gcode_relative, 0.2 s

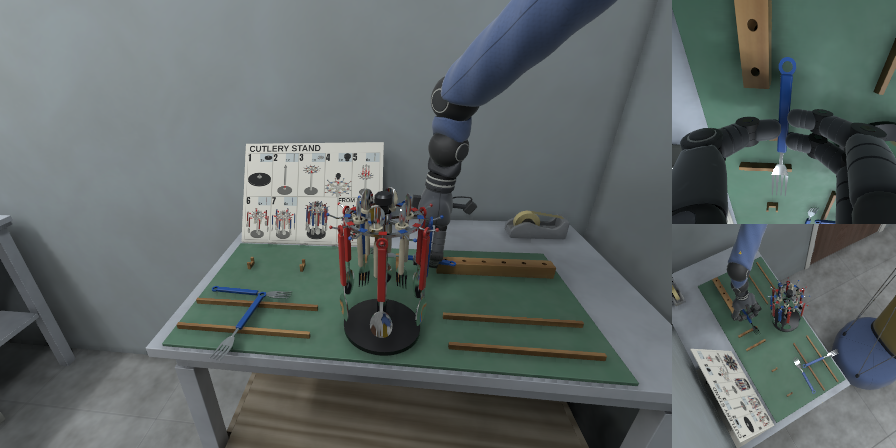R 783 -398 64, 0 12 -99, -100 0 0, 6, tips 0 -15 159, 15 13 160, -15 13 160. Base. Camera 76 -320 504, 88 16 -44, 15 -99 -5

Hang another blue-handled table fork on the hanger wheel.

G91 G1 X-4.0 Y-4.5 Z5.3 A1.6 B-1.5 C-4.3 S0.0
